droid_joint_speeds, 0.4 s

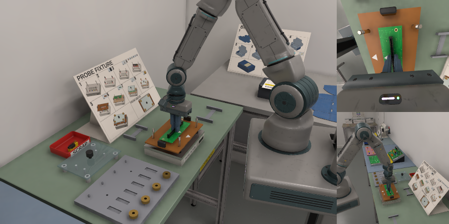R joints 29 32 20 127 -26 24 -64, 446 -78 86, 0 0 -100, 97 -23 0, 7. Torso joints 610. Base. Camera 204 920 725, 23 -84 -48, -97 -26 0

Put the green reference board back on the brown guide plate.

[-0.04, 0.06, -0.05, 0.00, -0.04, -0.06, 0.03, 1.00, 0.000, 0.000, 0.000, 0.000]
